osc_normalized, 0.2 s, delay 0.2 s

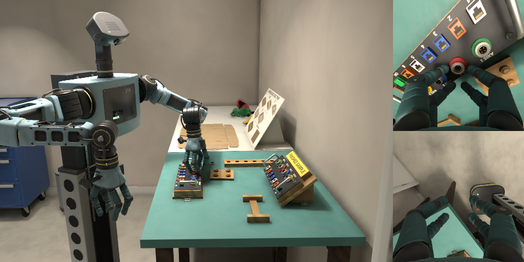R 364 -390 111, 0 0 -100, -99 11 0, 38, tips 18 -27 131, 19 27 131, -19 26 131, -19 -26 131. L 390 111 59, 10 -3 -99, 27 96 0, 31, tips 18 23 131, 19 -24 131, -19 -12 131, -19 12 131. Base. Camera 951 -1045 561, -42 87 -26, 90 43 -3

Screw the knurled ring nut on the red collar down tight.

[0.000, 0.000, 0.000, 0.000, 0.000, 0.000, 0.32, 0.000, 0.000, 0.000, 0.000, 0.000, 0.000, 0.000, 0.000, 0.000, 0.000, 0.000, 0.000, -0.002, 0.001, -0.001, -0.002, -0.009, 0.000, 0.45, 0.000, 0.000, 0.000, 0.000, 0.000, 0.000, 0.000, 0.000, 0.000, 0.000, 0.000, 0.000, 0.000, 0.000, 0.000]
